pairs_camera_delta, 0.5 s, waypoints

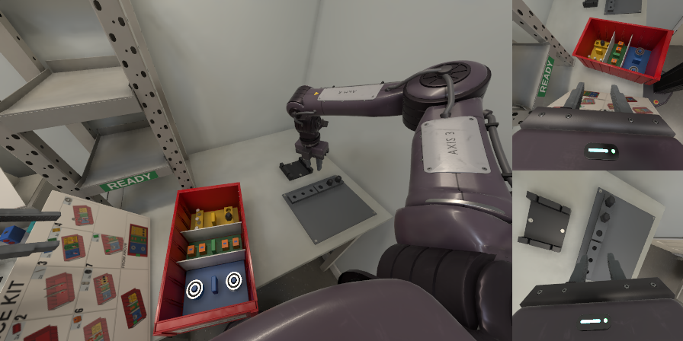R 234 -20 699, 32 67 67, 71 30 -64, 36. L -387 113 322, 46 22 86, 46 77 -44, 50. Base. Head -24 45. Camera 645, 0 -70 -71

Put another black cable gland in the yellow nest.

R: position x=+92 y=+14 z=+53 rotation rx=+13.7 ry=+28.7 rz=+22.8 | L: position x=+0 y=+0 z=+0 | base forward=+0 left=+0 turn_left=+0.0 | head pan=+0.1 tilt=+0.0
